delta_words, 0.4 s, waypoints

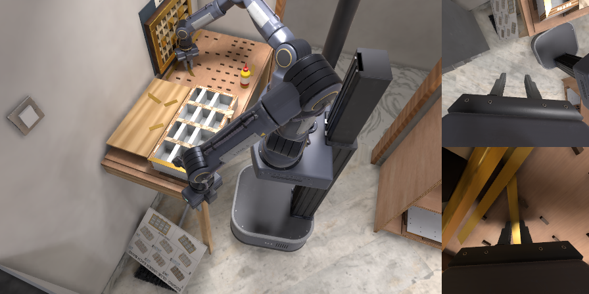R -185 1035 1213, 0 100 0, 91 0 42, 17. L -61 827 363, 0 100 1, 72 -1 69, 40. Base. Camera 1879, -1 83 56, 100 2 0

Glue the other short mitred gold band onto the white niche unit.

R right 28 up 8 near 63 close 5 L right 0 B500500500
